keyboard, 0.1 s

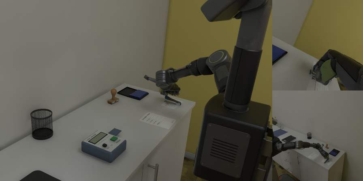R 206 584 1389, -2 94 33, 63 -24 74, 0, tips 23 46 75, 21 52 109, 6 50 71, -12 46 64, -27 44 58. Camera 1425, 3 38 93, 100 -7 0

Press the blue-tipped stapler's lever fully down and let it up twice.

> f4
